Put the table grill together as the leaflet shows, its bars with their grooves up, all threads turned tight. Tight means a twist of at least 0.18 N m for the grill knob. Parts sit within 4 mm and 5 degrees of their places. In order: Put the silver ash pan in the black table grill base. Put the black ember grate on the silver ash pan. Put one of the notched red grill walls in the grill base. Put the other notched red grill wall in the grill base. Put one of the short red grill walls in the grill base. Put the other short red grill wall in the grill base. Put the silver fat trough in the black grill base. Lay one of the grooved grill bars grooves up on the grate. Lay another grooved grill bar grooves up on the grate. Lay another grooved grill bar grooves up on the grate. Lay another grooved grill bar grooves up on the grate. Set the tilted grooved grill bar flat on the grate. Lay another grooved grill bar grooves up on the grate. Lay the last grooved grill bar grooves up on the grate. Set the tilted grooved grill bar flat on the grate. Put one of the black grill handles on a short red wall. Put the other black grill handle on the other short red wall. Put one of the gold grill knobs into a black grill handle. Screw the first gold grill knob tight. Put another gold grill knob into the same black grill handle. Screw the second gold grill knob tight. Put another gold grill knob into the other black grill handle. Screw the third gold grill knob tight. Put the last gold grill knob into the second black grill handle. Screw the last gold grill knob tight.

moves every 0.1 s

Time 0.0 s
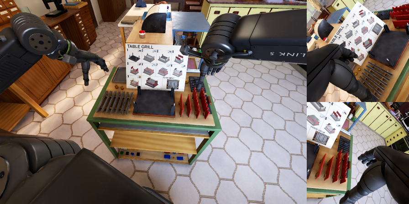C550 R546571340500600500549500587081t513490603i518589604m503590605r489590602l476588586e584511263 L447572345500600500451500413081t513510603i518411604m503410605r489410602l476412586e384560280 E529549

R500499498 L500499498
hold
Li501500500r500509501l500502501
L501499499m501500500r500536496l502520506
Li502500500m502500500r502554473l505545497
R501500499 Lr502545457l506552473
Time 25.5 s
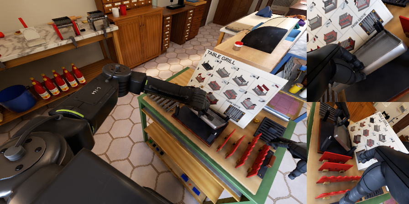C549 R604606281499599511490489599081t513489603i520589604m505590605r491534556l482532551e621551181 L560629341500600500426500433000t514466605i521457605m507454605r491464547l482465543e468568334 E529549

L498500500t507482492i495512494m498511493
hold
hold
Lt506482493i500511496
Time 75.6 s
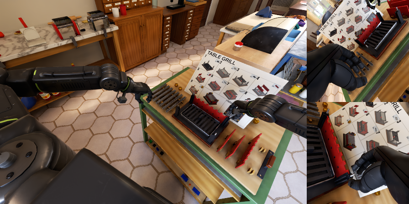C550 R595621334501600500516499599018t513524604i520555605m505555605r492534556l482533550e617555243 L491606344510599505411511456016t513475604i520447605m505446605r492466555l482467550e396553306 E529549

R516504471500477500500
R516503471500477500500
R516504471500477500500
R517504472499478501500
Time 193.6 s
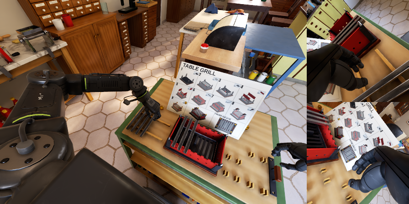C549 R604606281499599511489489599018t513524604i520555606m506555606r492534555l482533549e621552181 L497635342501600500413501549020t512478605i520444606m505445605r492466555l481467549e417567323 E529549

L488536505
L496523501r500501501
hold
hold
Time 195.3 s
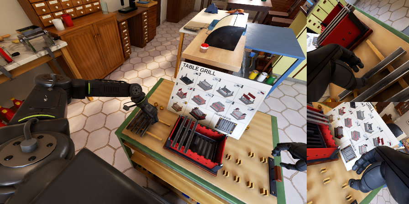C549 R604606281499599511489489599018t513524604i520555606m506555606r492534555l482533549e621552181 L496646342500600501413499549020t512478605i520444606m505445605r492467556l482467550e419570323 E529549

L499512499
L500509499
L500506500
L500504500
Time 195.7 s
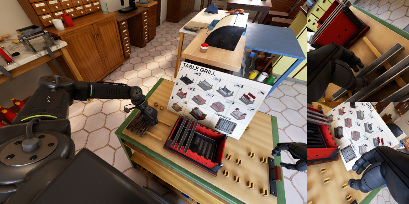C549 R604606281499599511489489599018t513524604i520555606m506555606r492534555l482533549e621552181 L496650342500600500413499549020t512478605i520444606m505445605r492467556l482467550e420572323 E529549

hold
hold
hold
Lt500496499i500504499m500502500
Lt500494499i500507499m500504500
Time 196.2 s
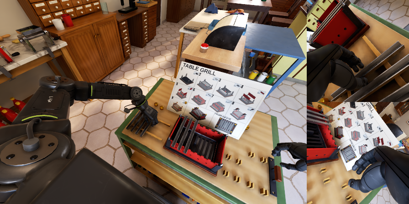C549 R604606281499599511489489599018t513524604i520555606m506555606r492534555l482533549e621552181 L496650342500600501413499549019t512477605i520445606m505445605r492467556l482467550e420572323 E529549

Lt500494500i500506500m500504500
Li500504500m500505500
Lt500501500i500499500m500505500
L499500499m500503500
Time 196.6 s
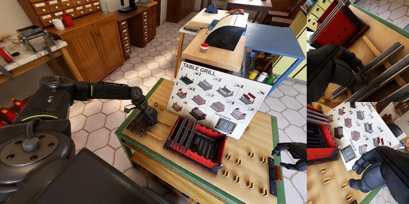C549 R604606281499599511489489599018t513524604i520555606m506555606r492534555l482533549e621552181 L496650342500600501413499549012t512475605i520449605m505450606r492467556l482467550e420572324 E529549

Lt501493498i499504499m500501499r500500499
Lt501487497i499506499m500502498r500500498l500500498
Lt501487497r500500497
L500498499t501489497m500503498
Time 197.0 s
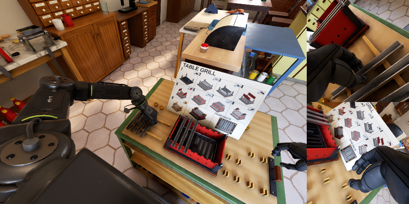C549 R604606281499599511489489599018t513524604i520555606m506555606r492534555l482533549e621552181 L496650342500600501413499549010t513472605i520450606m505449605r492467553l482467548e420572323 E529549

L500497499t501490497i499506498m500504498r500500498l501500498
L500494499t501491497r500500498
L499489499r500500498l501500498
L499479499
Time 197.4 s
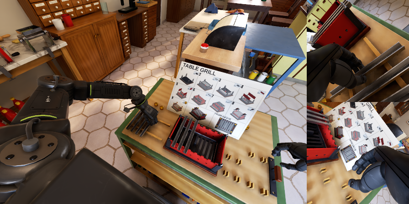C550 R604606281499599511489489599018t513524604i520555606m506555606r492534555l482533549e621552181 L496648342500600501413499549010t512472604i520450606m505449605r492467551l483467546e419572323 E529549

L499469500r500500498l500500498
L500461500
L500459499
L500457499r500499498l500499499
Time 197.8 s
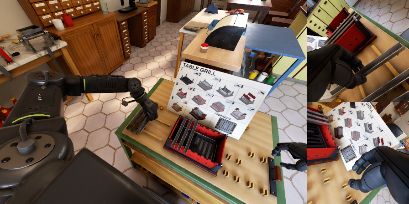C549 R604606281499599511489489599018t513524604i520555606m506555606r492534555l482533549e621552181 L496635342500600501413499548010t512472604i520450606m505449605r492467550l482467544e416567322 E529549

L501458498
L509459494e499486502
L519463489e506488506
L534473481e517493512
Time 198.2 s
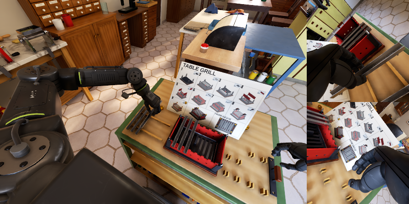C549 R604606281499599511489489599018t513524604i520555606m506555606r492534555l482533549e621552181 L500621340500600501413499548010t512472604i520450606m505449605r492466548l482466544e415562323 E529549

L546485475m500504499r500499499l500499499e529499517
L554494470
L556498469
L556499468
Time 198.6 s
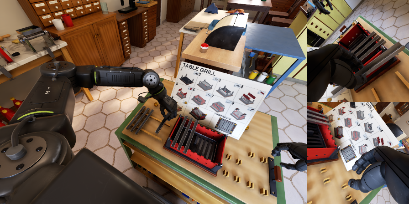C550 R604607281499599511489489599018t513524604i520555606m506555606r492534555l482533549e621552181 L518619330499600501413499549010t512472604i520450606m505449605r492465547l482465543e426563329 E529549

L556499469r499499499
L556499468e553502514
L556500469
L554503470
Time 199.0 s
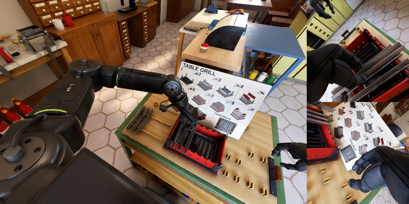C549 R604606281499599511489489599018t513524604i520555606m506555606r492534555l482533549e621552181 L538619320499600500413499549010t512472604i520450606m506449605r491464547l482465543e444564334 E529549

L550508472
L537519479
L522527486
L509523494
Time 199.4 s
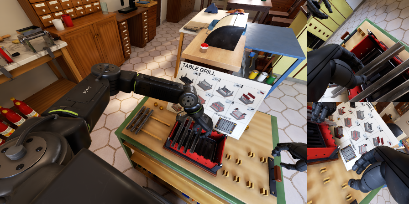C549 R604607281499599511489489599018t513524604i520555606m506555606r492534555l482533549e621552181 L551626313499600500413499549010t512472604i520450606m506449605r491464547l482465543e459568335 E529549

L502512498
L499503500501499499500
hold
hold
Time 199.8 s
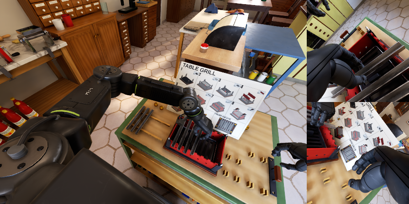C549 R604606281499599511489489599018t513524604i520555606m506555606r492534555l482533549e621552181 L551628313500600501412499548010t512472604i520450606m506449605r491464547l482465543e460570334 E529549

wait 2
L499499499
L498500499499499499500
L498501500497497497500
L497502501497496496500
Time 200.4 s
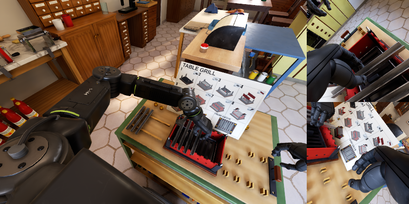C549 R604607281499599511489489599018t513524604i520555606m506555606r492534555l482533549e621552181 L551628313502600499411502546010t512472604i520450606m506449605r491464547l482465543e459570334 E529549

L498502500
L498503499
L499505499
L499506499t502491498i499507498m499504498r500499500
